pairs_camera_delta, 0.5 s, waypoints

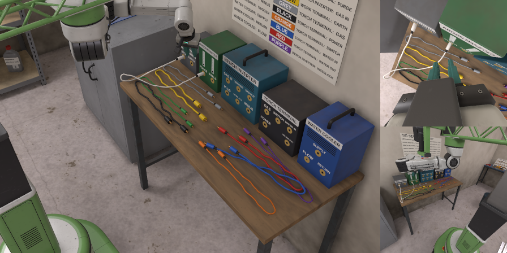R 6 -330 1895, 14 44 89, 95 19 -24, 23. Base. Camera 2085, -2 -73 -68

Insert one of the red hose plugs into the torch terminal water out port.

position x=+13 y=+58 z=-16 rotation rx=-0.7 ry=-23.6 rz=-21.7 | base forward=+0 left=+0 turn_left=+0.0
